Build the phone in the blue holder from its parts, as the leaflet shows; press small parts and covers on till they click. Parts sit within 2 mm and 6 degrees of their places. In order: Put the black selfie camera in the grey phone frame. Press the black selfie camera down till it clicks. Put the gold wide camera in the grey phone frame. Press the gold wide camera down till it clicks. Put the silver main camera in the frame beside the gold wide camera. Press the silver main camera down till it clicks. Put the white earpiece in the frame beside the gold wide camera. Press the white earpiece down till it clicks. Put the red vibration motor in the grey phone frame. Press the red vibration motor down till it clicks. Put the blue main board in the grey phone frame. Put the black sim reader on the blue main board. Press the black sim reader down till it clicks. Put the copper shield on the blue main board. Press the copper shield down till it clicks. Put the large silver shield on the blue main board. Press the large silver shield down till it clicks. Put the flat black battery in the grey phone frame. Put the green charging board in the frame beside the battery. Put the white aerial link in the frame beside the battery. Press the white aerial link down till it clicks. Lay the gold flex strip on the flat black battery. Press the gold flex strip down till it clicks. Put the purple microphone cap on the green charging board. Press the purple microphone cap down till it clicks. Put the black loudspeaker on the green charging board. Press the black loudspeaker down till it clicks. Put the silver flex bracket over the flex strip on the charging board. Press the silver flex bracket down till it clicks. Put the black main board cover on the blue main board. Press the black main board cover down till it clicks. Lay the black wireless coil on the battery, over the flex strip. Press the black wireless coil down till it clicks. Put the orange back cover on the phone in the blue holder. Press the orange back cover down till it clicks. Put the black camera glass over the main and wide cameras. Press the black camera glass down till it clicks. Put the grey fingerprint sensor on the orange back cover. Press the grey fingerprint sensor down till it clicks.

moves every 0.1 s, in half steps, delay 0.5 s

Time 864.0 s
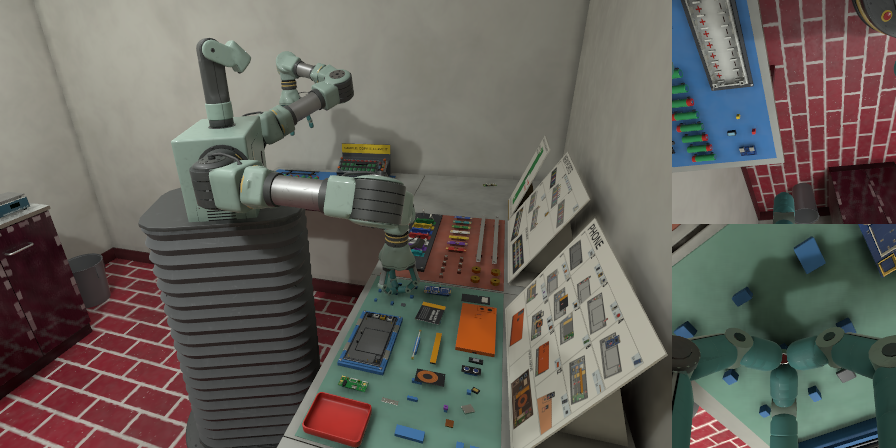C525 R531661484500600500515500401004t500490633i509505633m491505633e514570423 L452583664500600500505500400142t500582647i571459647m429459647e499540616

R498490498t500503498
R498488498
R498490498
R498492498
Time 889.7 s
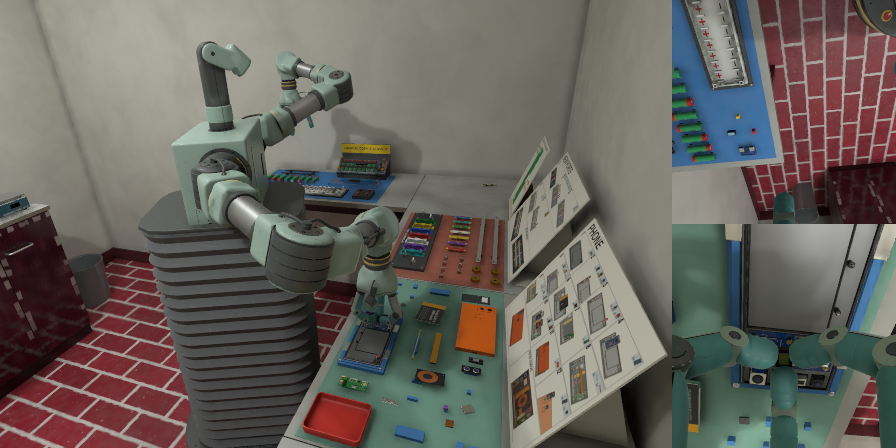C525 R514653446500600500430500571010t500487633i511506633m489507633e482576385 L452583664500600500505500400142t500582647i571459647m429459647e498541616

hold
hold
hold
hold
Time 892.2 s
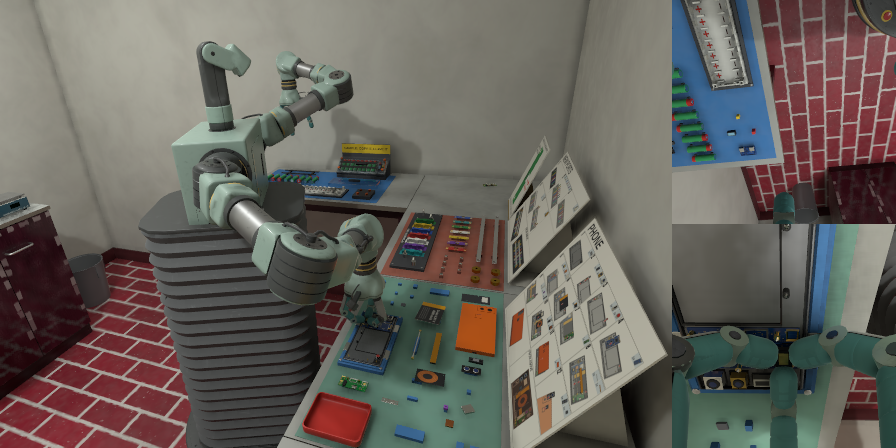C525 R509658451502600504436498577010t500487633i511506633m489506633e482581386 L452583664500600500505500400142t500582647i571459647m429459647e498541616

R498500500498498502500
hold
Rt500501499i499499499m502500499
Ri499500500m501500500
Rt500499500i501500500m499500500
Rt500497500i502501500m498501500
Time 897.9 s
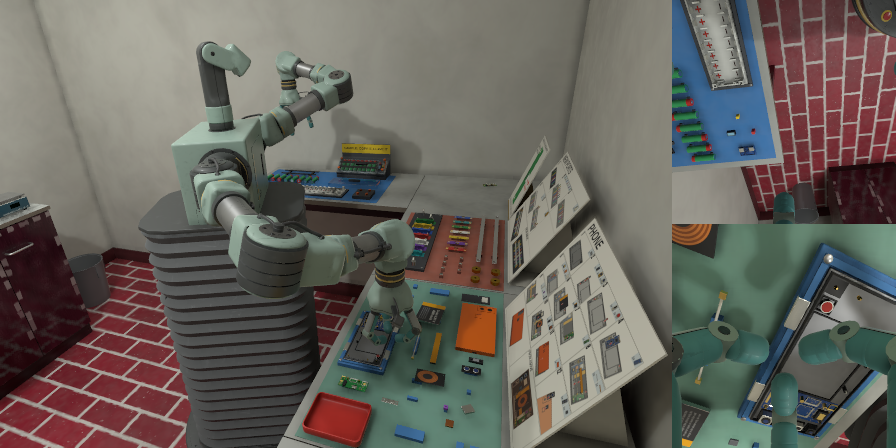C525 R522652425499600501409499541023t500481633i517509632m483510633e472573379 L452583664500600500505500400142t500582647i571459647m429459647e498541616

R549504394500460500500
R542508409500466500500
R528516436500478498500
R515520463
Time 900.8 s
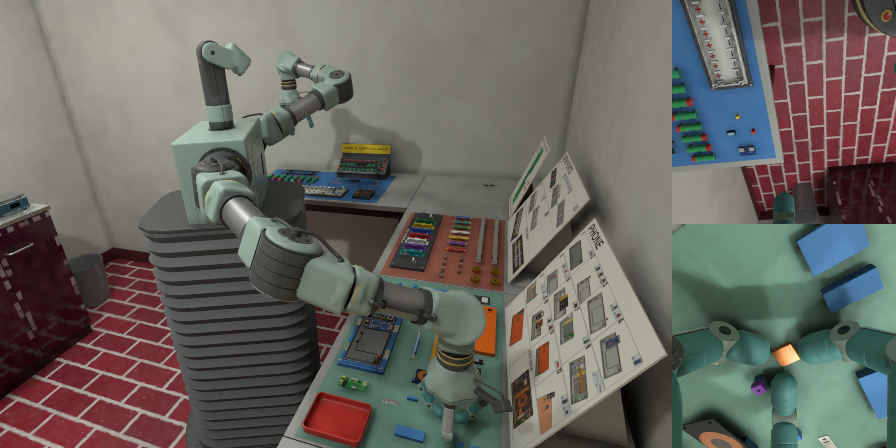C525 R542662382500600500402500482022t500481633i517509632m483510633e477576382 L452583664500600500505500400142t500582647i571459647m429459647e498541616

Rt500504500i498499500m502499500
Rt500501499i498499498m503499498
Rt500500498
R496498500
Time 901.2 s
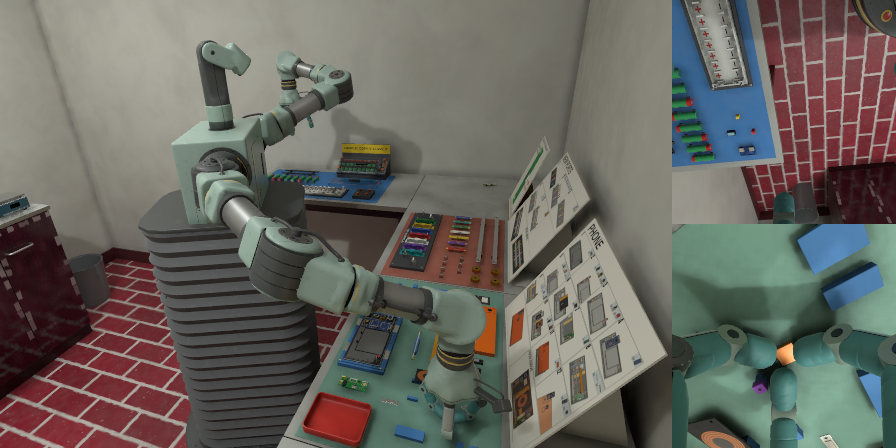C525 R542662382500600500401500483013t500486633i513507633m487507633e477576382 L452583664500600500505500400142t500582647i571459647m429459647e498541616

hold
R498494500m502499498
R498490500
R498488500
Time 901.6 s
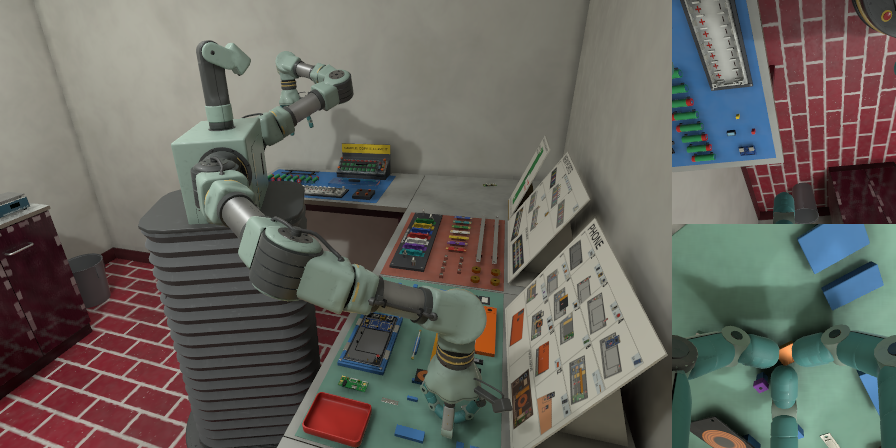C525 R542662382500600500401500483011t500487634i513507633m488507634e477576382 L452583664500600500505500400142t500582647i571459647m429459647e498541616

R498488500
R498490500
hold
hold
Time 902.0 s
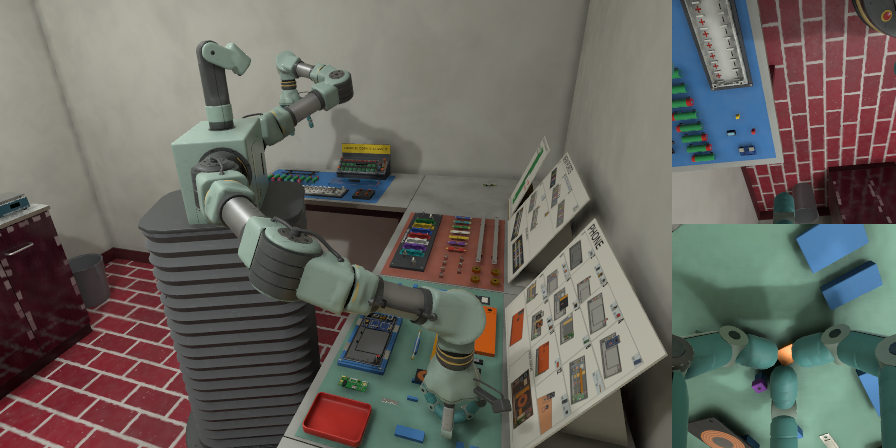C525 R542662382500600500401500483012t500487632i513507633m488507633e477576382 L452583664500600500505500400142t500582647i571459647m429459647e498541616

hold
R498482502
R496466506500496500500
R486452527500482500500
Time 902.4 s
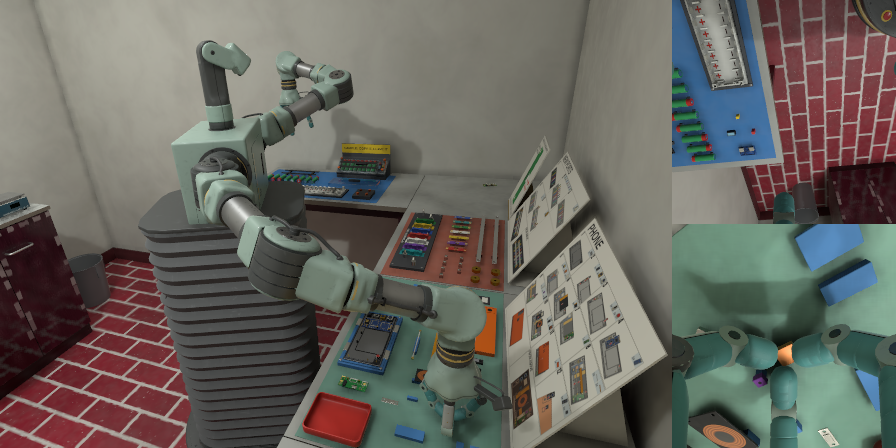C525 R542661382500600500401500483012t500487632i513507633m488507633e476575382 L452583664500600500505500400142t500582647i571459647m429459647e498541616

R474450554498464500500
R462462587498446502500
R453476608498432502500
R448490620498422506500
R447496624498414506500
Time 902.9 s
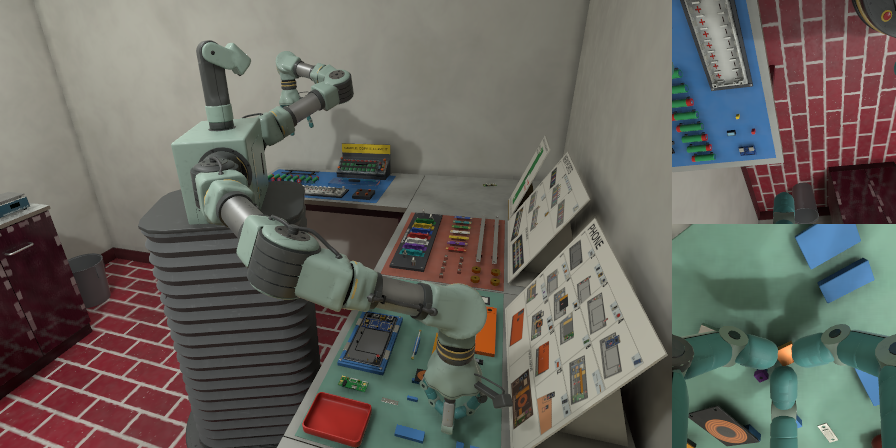C525 R542659382500600500401500483012t500487632i513507633m488507633e476574382 L452583663500600500505500400142t500582647i571459647m429459647e498541616

R447498624498410506500
R447498624498408506500
R447498624498408506500e544484527
R447496624501410508500
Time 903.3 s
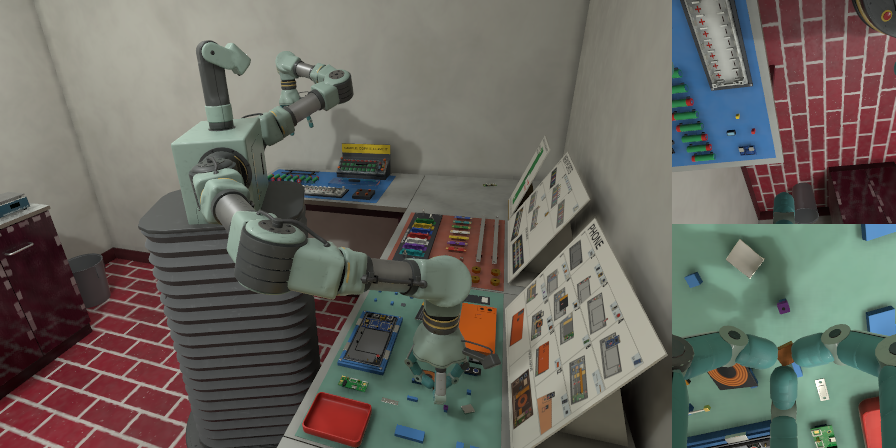C525 R538652391500600499407499462012t500487632i513507633m488507633e472571380 L452583663500600500505500400142t500582647i571459647m429459647e498541616

R447496624501416508500
R446496622501422508500
R450500614501432508500
R455504599503442508500
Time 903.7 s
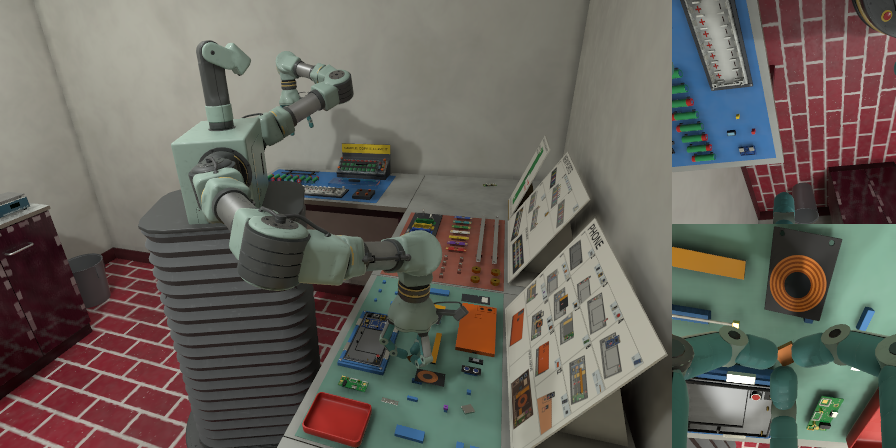C525 R528652415497600497443496418012t500487632i513507633m488507633e474570381 L452583664500600500505500400142t500582647i571459647m429459647e498541616

R469512568502462506500
R481520539i497499498
R491518515
hold
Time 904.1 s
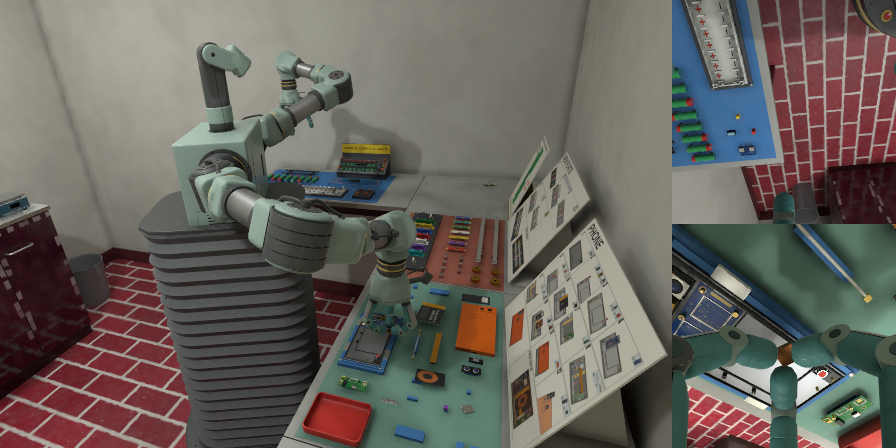C525 R519652436495600494491494401012t500487632i513507633m488507633e483567387 L452583664500600500505500400142t500582647i571459647m429459647e498541615

hold
R500498498
hold
hold
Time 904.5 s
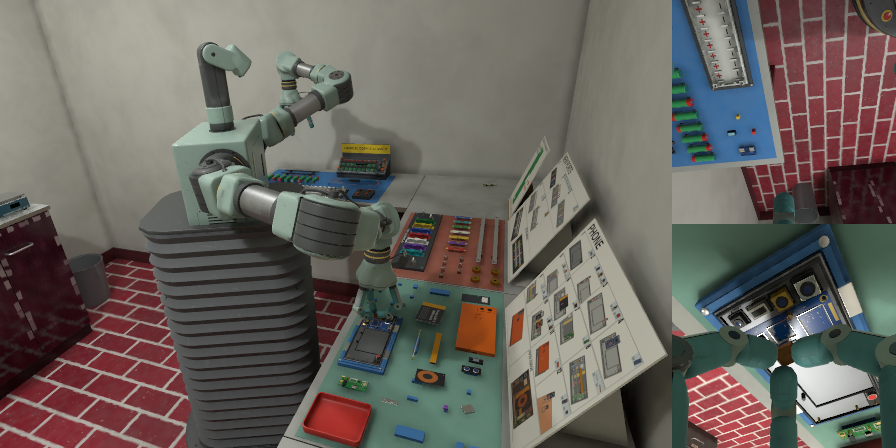C525 R514654450494600493518494402012t500487632i513507633m488507633e492568394 L452583664500600500505500400142t500582647i571459647m429459647e498541616

R500504498498500500500
R500510498
R500512498496500502500
R500508498
R498504498
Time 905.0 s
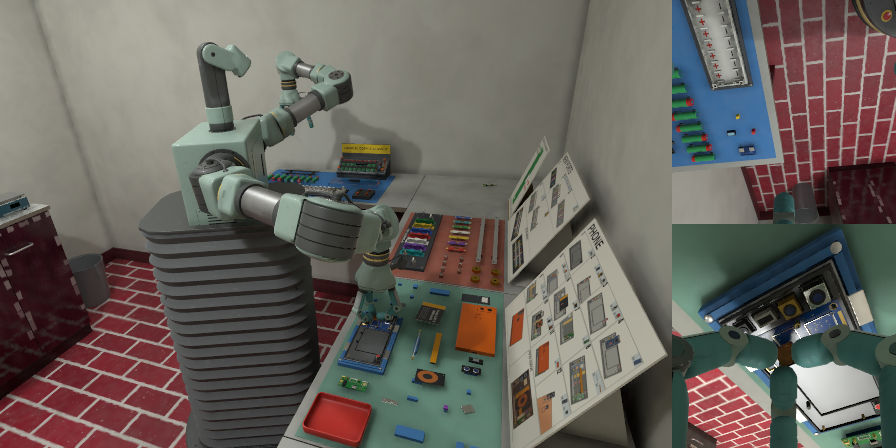C525 R513655450494600493518495402012t500487632i513507633m488507633e493569394 L452583664500600500505500400142t500582647i571459647m429459647e498541616

hold
hold
hold
hold
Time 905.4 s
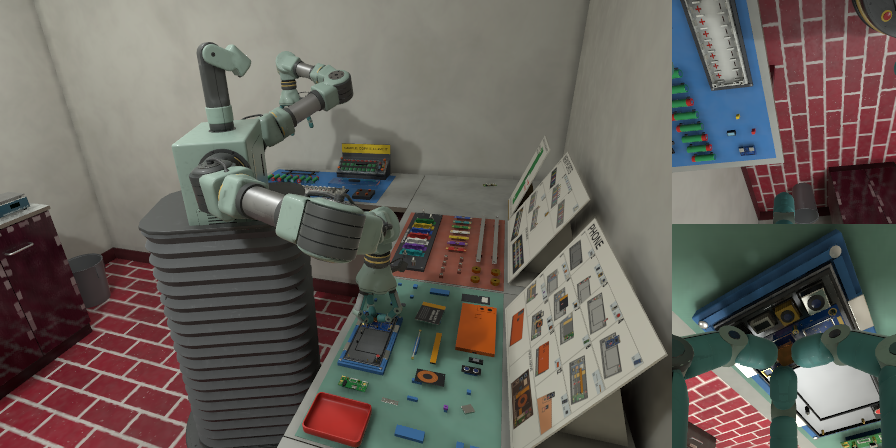C525 R514657450493599492518493402012t500487632i513507633m488507633e494570395 L452583664500600500505500400142t500582647i571459647m429459647e498541616

hold
hold
R500498498
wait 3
R496498500500502502500
R496498500498504504500
hold
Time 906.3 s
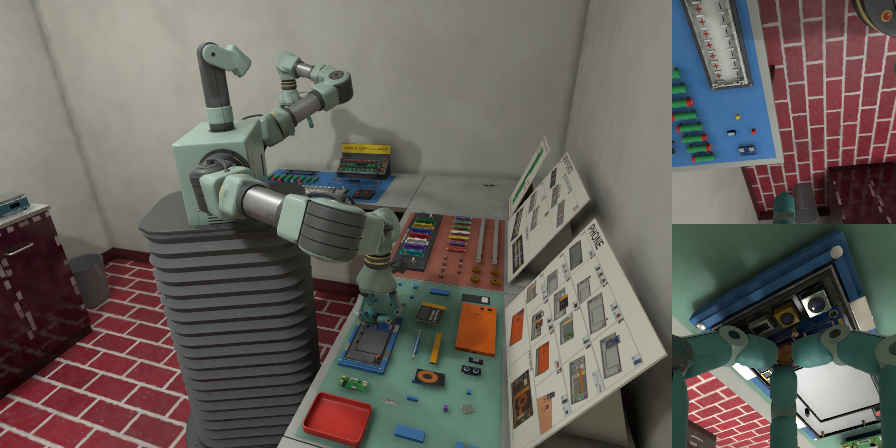C525 R514658450492599492518493402012t500487632i513507633m488507633e494570395 L452583664500600500505500400142t500582647i571459647m429459647e498541616

hold
hold
R498498500
hold
hold
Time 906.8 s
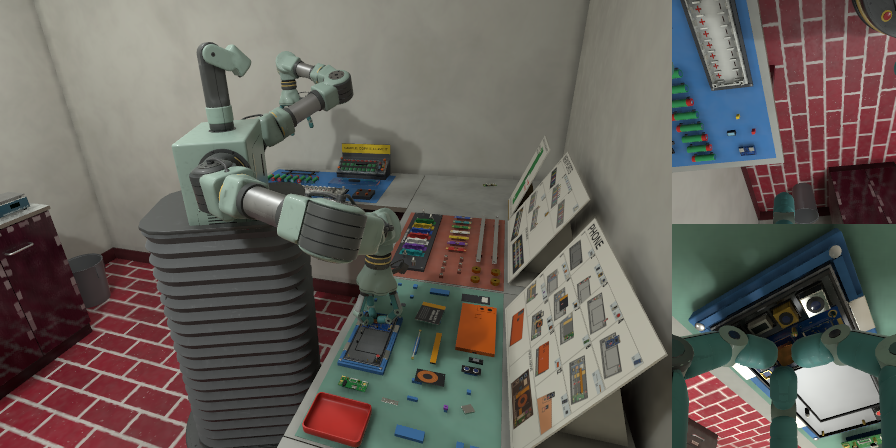C525 R513658450491599491517493402012t500487632i513507633m488507633e494570396 L452583664500600500505500400142t500582647i571459647m429459647e498541616

R498498500500498500500
R498500500500494500500
hold
R498500500
hold
Ri498499498m502499499
Ri499500500m501500500
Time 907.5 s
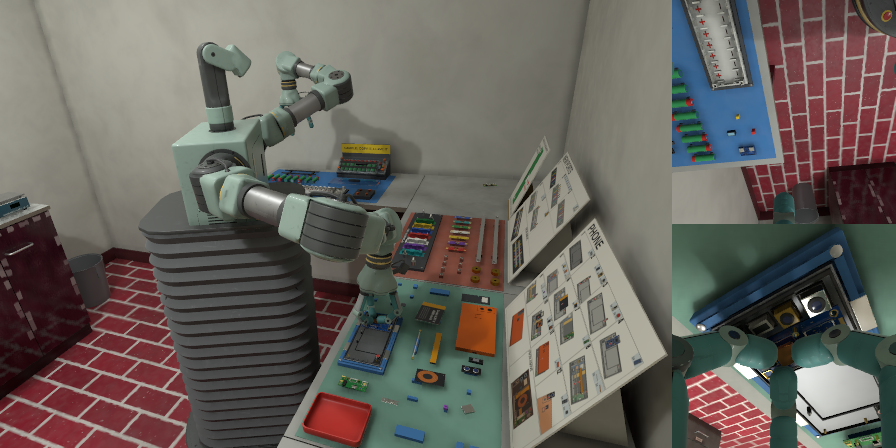C525 R513658450490599491516493402012t500487632i513507633m488507633e495570396 L452583664500600500505500400142t500582647i571459647m429459647e498541616

Rt500499500i501500500m499500500
Rt500497500i502501500m498501500
hold
Rm498501500
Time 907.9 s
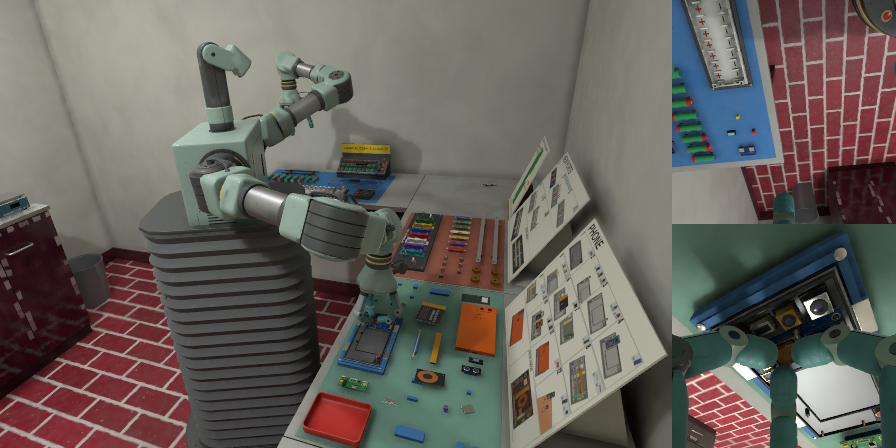C525 R513658450491599491519493402012t500487632i513507633m488507633e495570396 L452583664500600500505500400142t500582647i571459647m429459647e498541616

Rm499501500
hold
hold
R498494500
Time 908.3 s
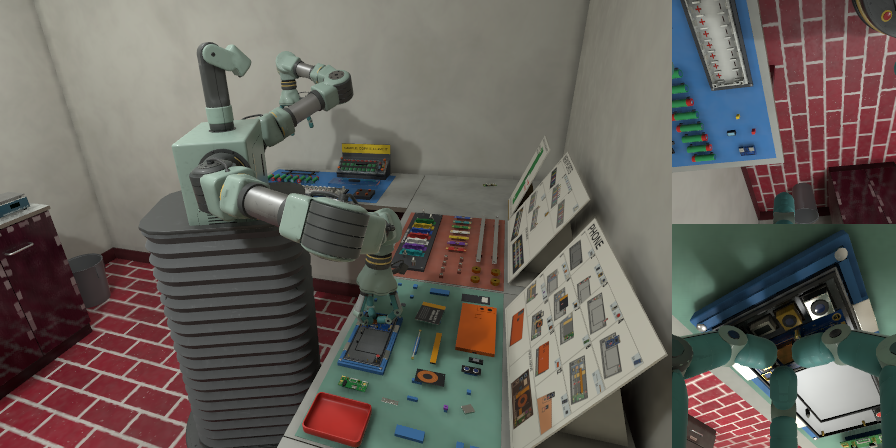C525 R513658450491599491519493402013t500486632i513507633m488507633e495570396 L452583664500600500505500400142t500582647i571459647m429459647e498541616

R498488500500500498500t500504500i496498500m504498500
R500488498504500496500t500505500i495498500m505497500
R500492498507500491500
R500496496509500491500t500504501i495498500m505497500
R498498496511500489500t500504501i496497500m505497500
R498498496511500489500t500505500i496497500m505497500
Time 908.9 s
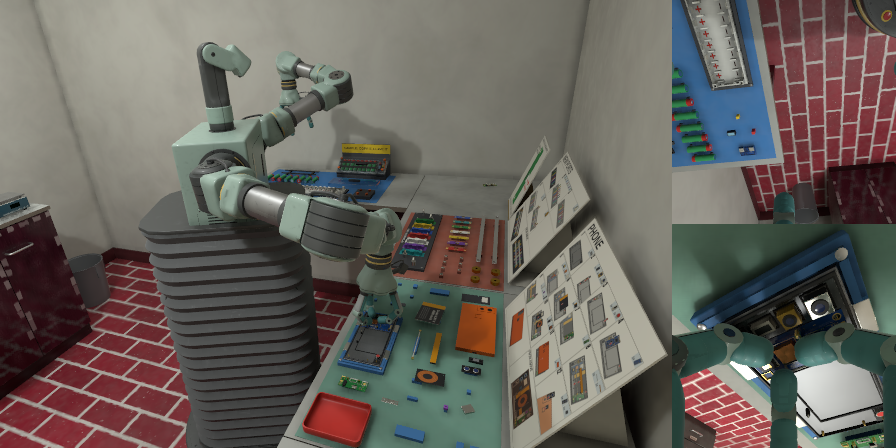C525 R513658450491599491519493402017t500484632i515508633m486508633e495570396 L452583664500600500505500400142t500582647i571459647m429459647e498541616

R500500496511500489500t500505499i495497499m504498499
R498504498t500503498i497498498m503498497
R500508498t500503498i496498497m505497497
R498512500
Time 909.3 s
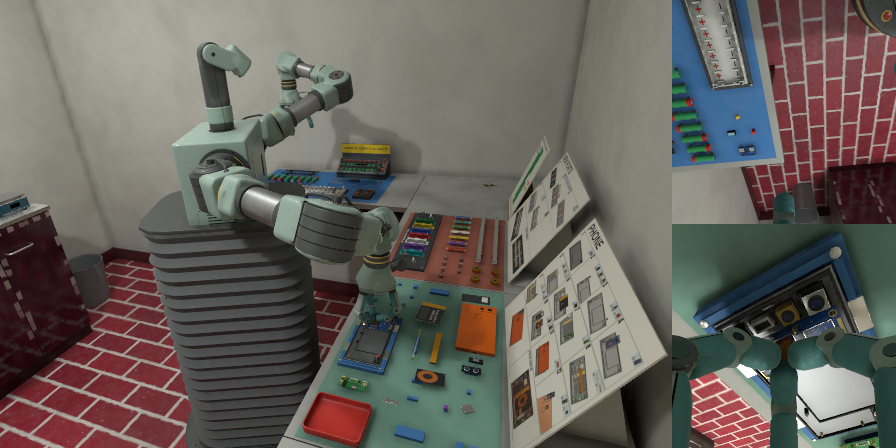C525 R514657450495600494519495402005t500490633i509506633m492505633e493570394 L452583664500600500505500400142t500582647i571459647m429459647e498541616

R500514500t500503498m505497497
R498516500t500504497i495497496m506496496
R498518500t500506496i492495494m508495494
R498518498t500507496i491495494m509494494
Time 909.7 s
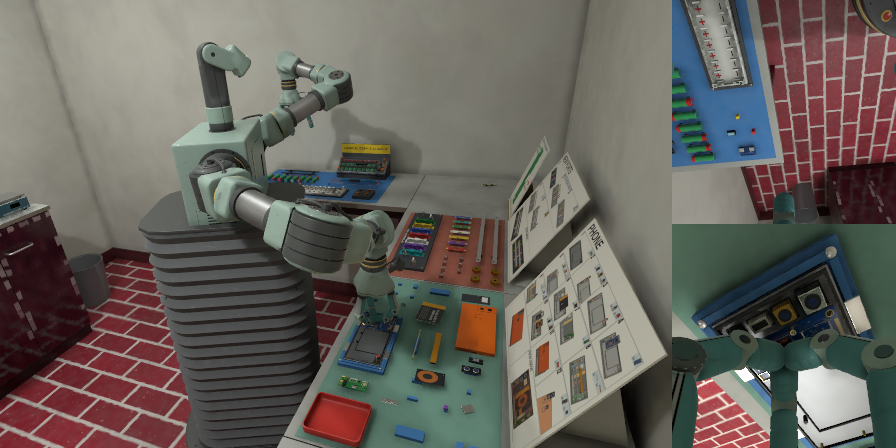C525 R514657450500600500519500402000t500492633i507504633m493504634e488571390 L452583664500600500505500400142t500582647i571459647m429459647e498541616

R498518498t500506497
hold
hold
R498508498
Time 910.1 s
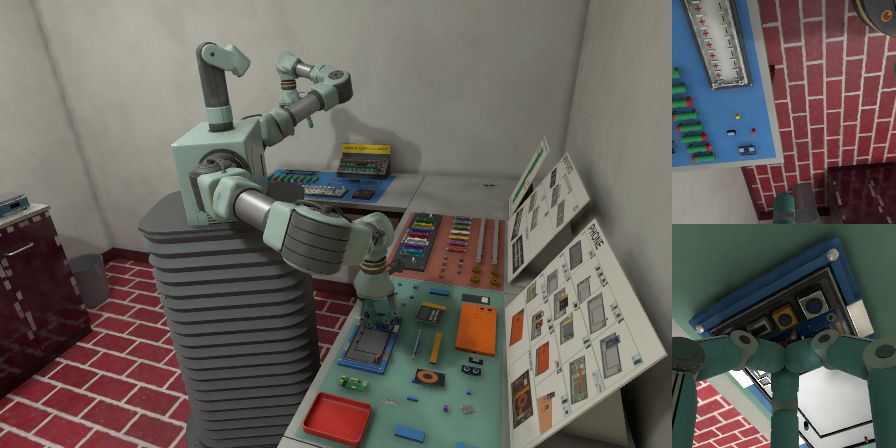C525 R514658450501600500519500402000t500493632i507504632m494504633e488572390 L451583664500600500505500400142t500582647i571459647m429459647e498541615

R498500498
R498492498
R498484498
R498476498
R496468500
R498466500
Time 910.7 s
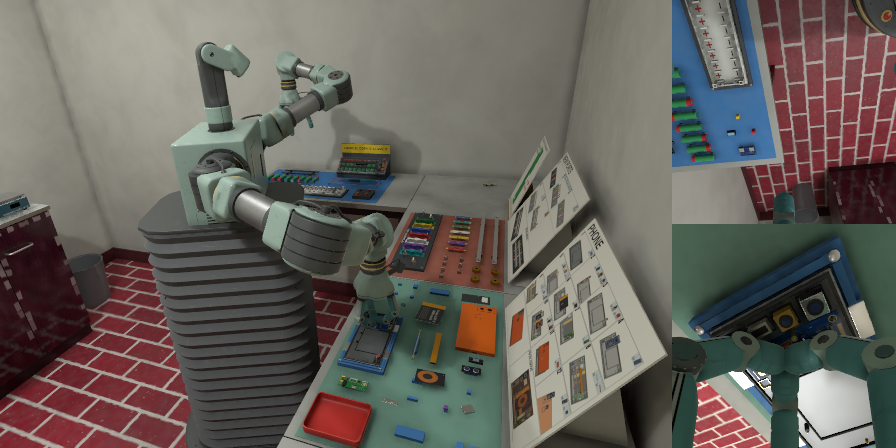C525 R514659450501600500519500402000t500494632i506504631m495504632e489572390 L452583664500600500505500400142t500582647i571459647m429459647e498541615

R498468500
R498478498
hold
Rt500504497i494497496m506496495
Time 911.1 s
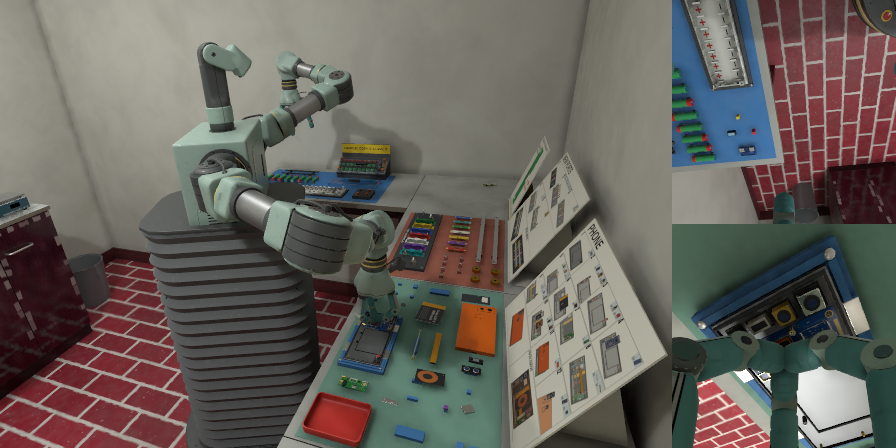C525 R514656450500600500519500402000t500493633i506503632m495503633e488571390 L452583664500600500505500400142t500582647i571459647m429459647e498541615

Rt500502498i497498498m504498497
R498498500
R500498498t500502498i498498498m503498497
R507498485t500498499i501501499m499501498
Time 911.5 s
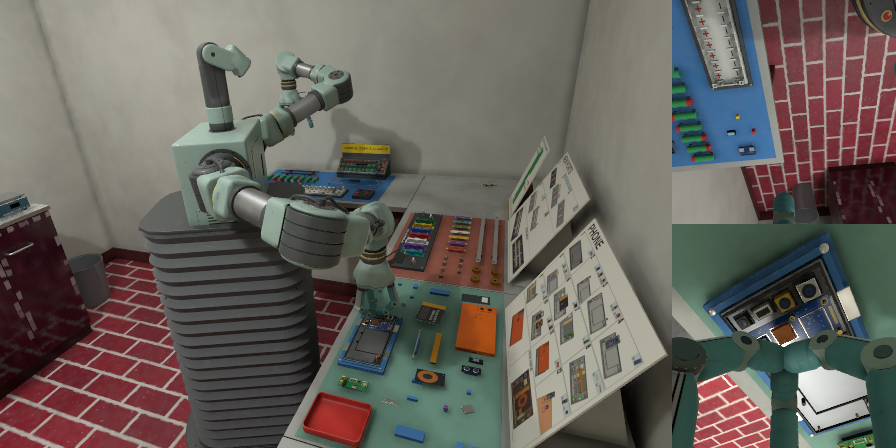C525 R514652450500600500519500402000t500493633i506503632m495503633e487569389 L452583664500600500505500400142t500582647i571459647m429459647e498541616

R518498469t500490500i508505500m492505499
R534500441t500486501i512507500m487508499
R547500421t500488500i511506500
R559500400500498500500m493504501e464490474
R568500387
R572500381t500501500
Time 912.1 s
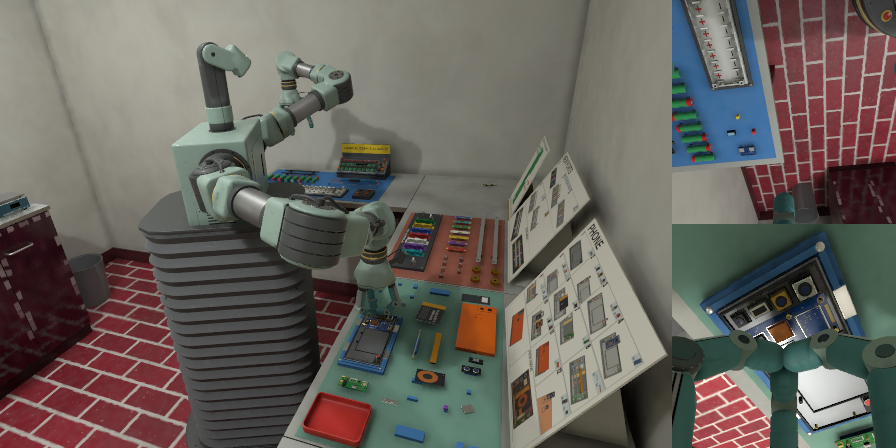C525 R515652449500600500519500402001t500491632i508504632m493504633e487568389 L452583664500600500505500400142t500582647i571459647m429459647e498541616

R572500379t500501500
R572498381
R574498381500498498500
R572500381
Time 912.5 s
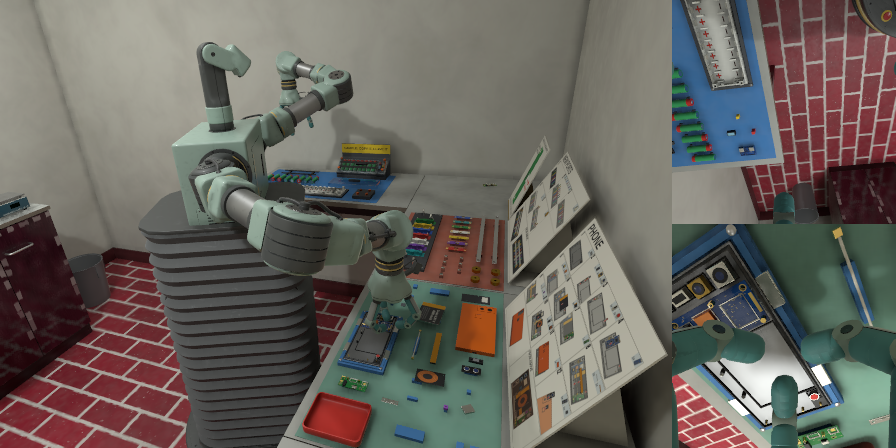C525 R523652435500600500519500402027t500478632i519510632m482511632e481568385 L452583664500600500505500400142t500582647i571459647m429459647e498541616

R572500383
R566502389
R559506402
R541516429
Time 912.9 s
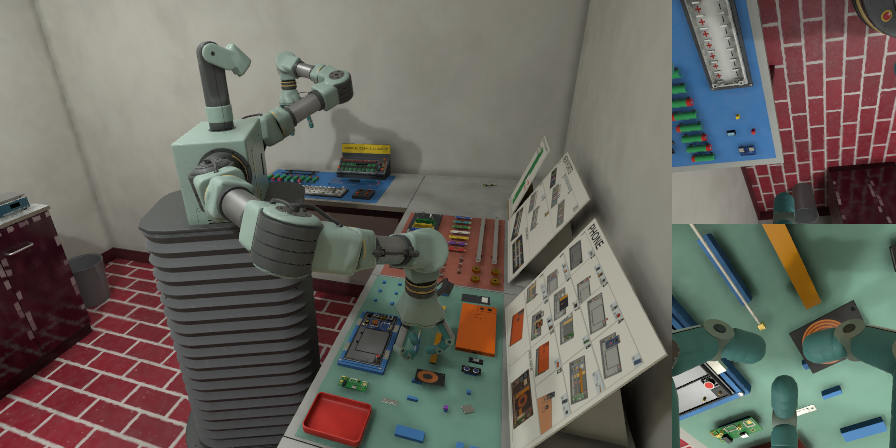C525 R536652415500600500520501402028t500479632i519511632m481511633e478567383 L452583664500600500505500400142t500582647i571459647m429459647e498541616

R525522458
R509518483
hold
R498500500
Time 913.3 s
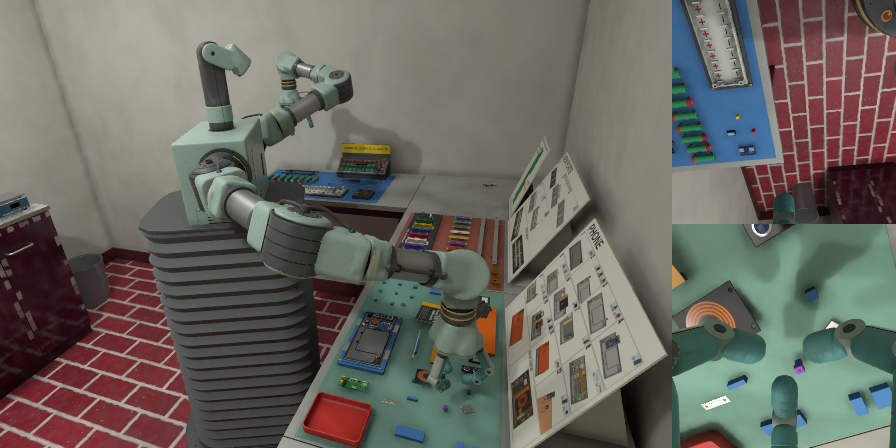C525 R548653395500600501520501402028t500479632i519511632m481511633e481569385 L452583664500600500505500400142t500582647i571459647m429459647e498541616

hold
hold
hold
hold
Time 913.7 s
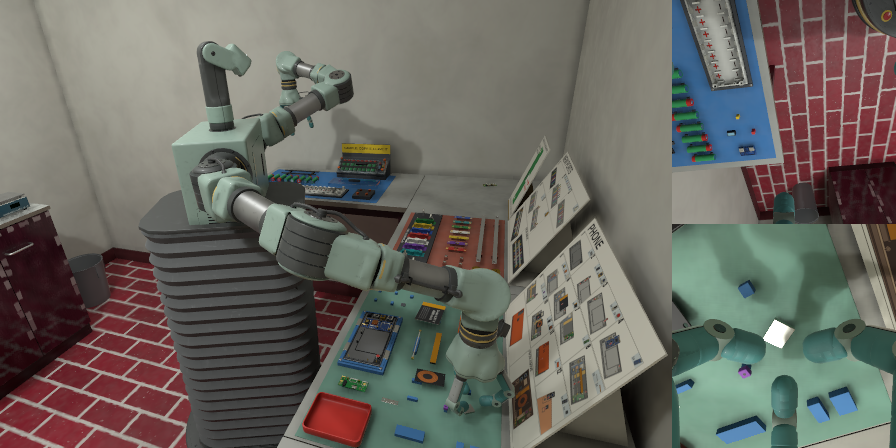C525 R553657387500600501520501402028t500479632i519511632m481511633e486572388 L452583664500600500505500400142t500582647i571459647m429459647e498541616

hold
R498496502
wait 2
R496508502
R496518502
R496526504
R496524504
R498518502
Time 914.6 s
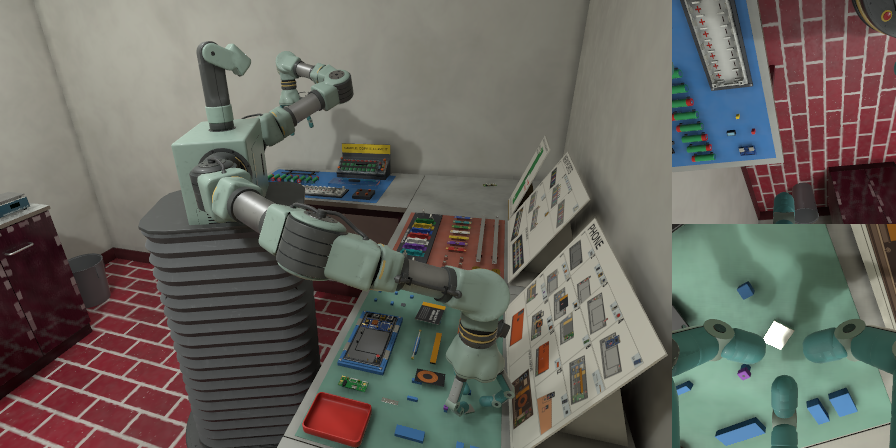C525 R553657387500600500520500402028t500479632i519511632m481511633e486572388 L452583664500600500505500400142t500582647i571459647m429459647e498541616

R498512502
hold
hold
hold
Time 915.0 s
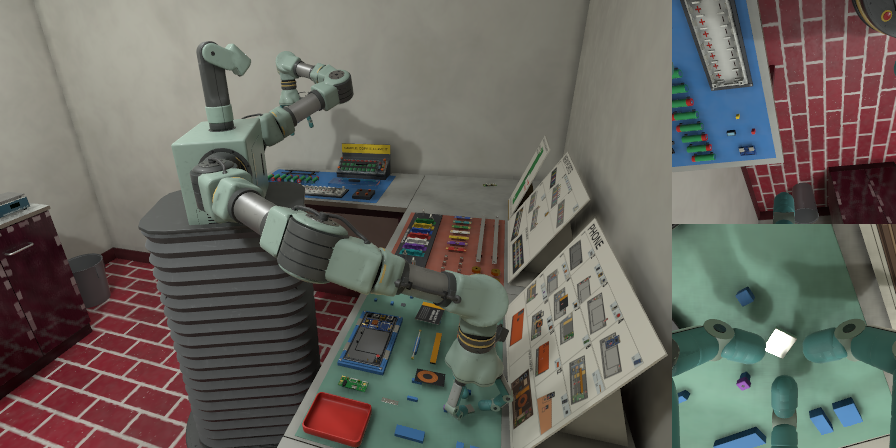C525 R552660388500600500520500402028t500479632i519511632m481511633e487574389 L452583664500600500505500400142t500582647i571459647m429459647e498541616

R498498500
R500498500
hold
hold
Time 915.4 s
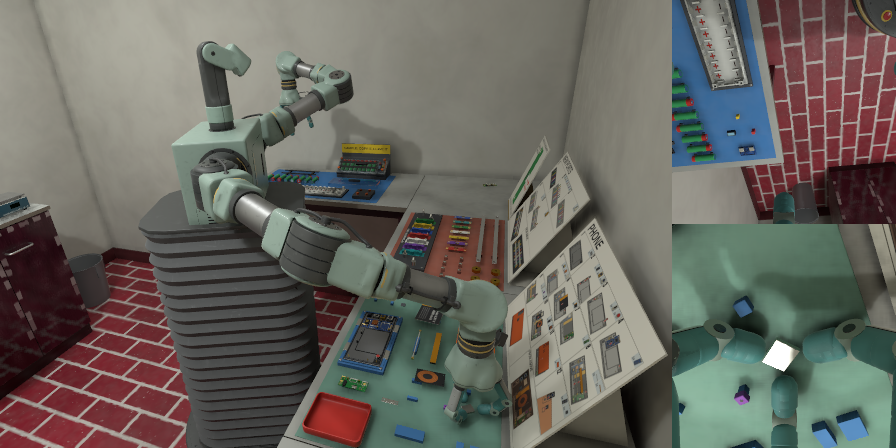C525 R553662388500600500521500402028t500479632i519511632m481511633e487575389 L452583664500600500505500400142t500582647i571459647m429459647e498541616

R498496500
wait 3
Rt500504501i497499501m504497500
Ri496498501
Rt500504500i496498500m505497500
Rt500504500i495497500m505497500
Rt500504500i495497500m505497500
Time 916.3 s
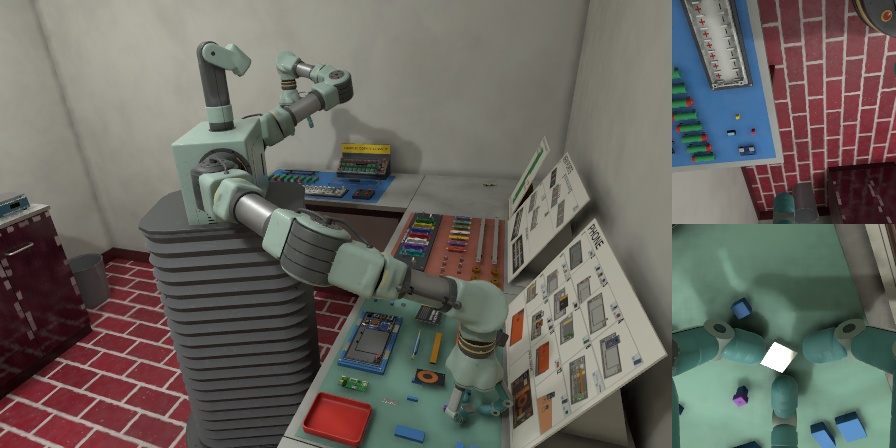C525 R553662388500600500521500402028t500479632i519511632m481511633e488575390 L452583664500600500505500400142t500582647i571459647m429459647e498541616

Rt500499500i495498500m501500500
Rt500501498i498499498m503498498
Rm503498497
hold
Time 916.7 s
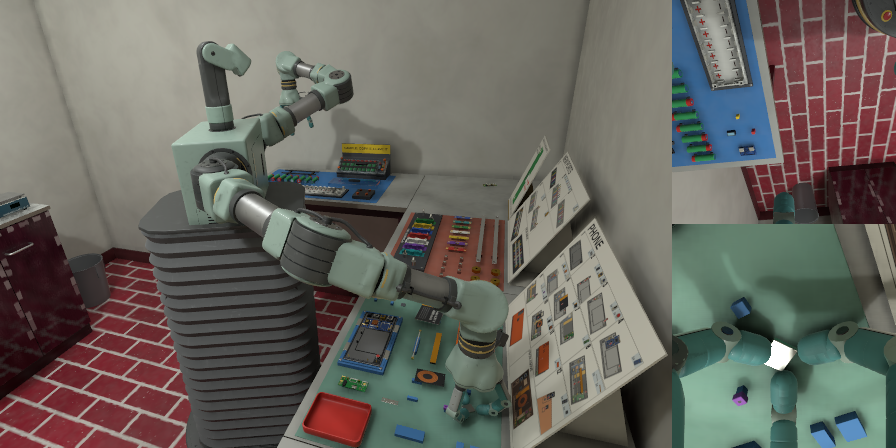C525 R553662388500600500520500402019t500483633i516509633m485508633e488575390 L452583664500600500505500400142t500582647i571459647m429459647e498541616

hold
R498496500
R498492500
R498490500
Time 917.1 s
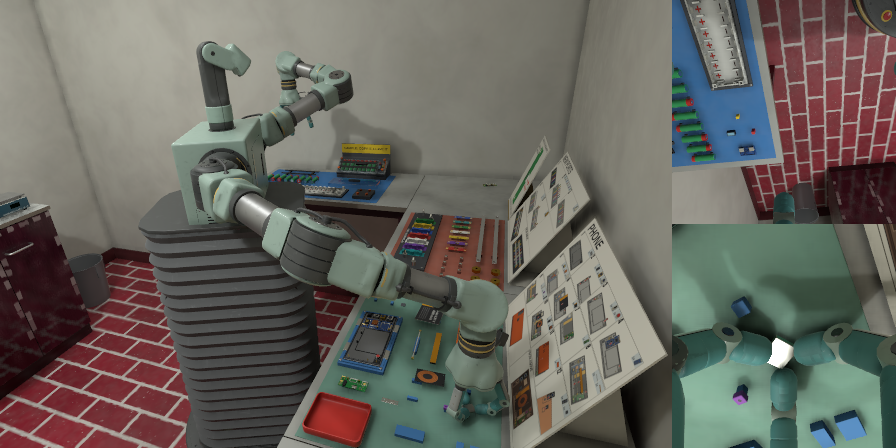C525 R553662388501600500520500402017t500483633i514508633m486508634e487575390 L452583664500600500505500400142t500582647i571459647m429459647e498541616

R498488500
R498488502
hold
hold
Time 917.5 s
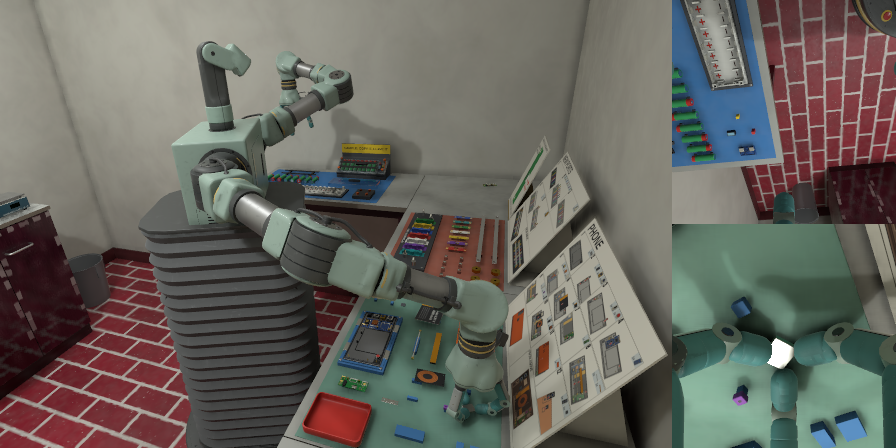C525 R553662388500600500521500402017t500483633i514508633m486508633e488575390 L452583664500600500505500400142t500582647i571459647m429459647e498541616

hold
R496482500
R494464506500496500500
R480450529500486500500
